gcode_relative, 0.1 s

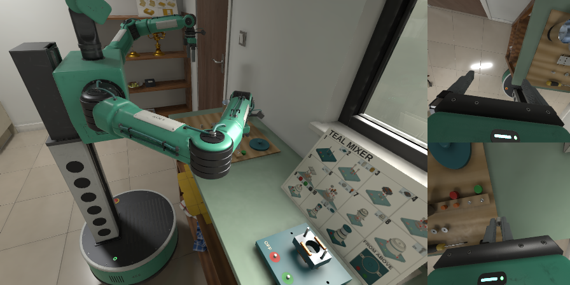R 552 -268 111, 0 0 -100, 0 -100 0, 13. L 553 458 313, 0 0 -100, 0 -100 0, 110. Base. Camera 183 -943 647, 30 77 -57, 94 -35 3

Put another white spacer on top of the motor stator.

T1 G91 G1 X1.5 Y-24.0 Z3.3 A0.0 B0.0 C0.0 S9.6
